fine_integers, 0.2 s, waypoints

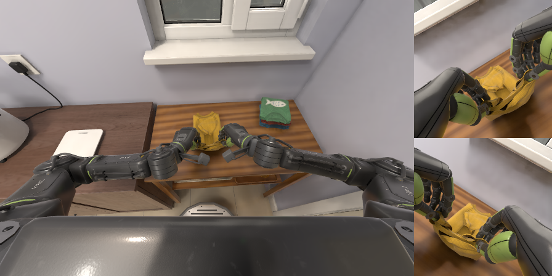R 389 -62 109, 19 30 -93, 93 25 27, 0, tips 15 42 122, 21 57 125, 4 56 125, -13 53 122, -27 55 109. L 379 38 108, 25 -26 -93, -96 8 -28, 0, tips 15 -42 123, 21 -56 125, 5 -55 124, -12 -51 121, -28 -53 110. Base. Head 0 57. Camera 91 0 598, 54 0 -84, 0 -100 0
38899,-6228,10895,-18241,-24602,-5699,0,1537,4247,12227,2061,5666,12481,429,5568,12469,-1262,5259,12156,-2714,5459,10939,37888,3841,10818,-20408,22952,-5825,0,1544,-4198,12269,2100,-5601,12521,451,-5499,12424,-1242,-5065,12138,-2786,-5299,10952,0,0,0,8,10016

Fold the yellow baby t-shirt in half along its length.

41377,-6050,11681,-18208,-24482,-5506,0,1632,4981,11959,2053,5090,12265,438,5358,12379,-1263,5253,12158,-2714,5359,10939,40266,4106,11710,-20587,23069,-5768,0,1646,-5082,11948,2057,-4866,12255,460,-5317,12325,-1243,-5058,12139,-2774,-5343,10953,-17,-3,1,12,10015
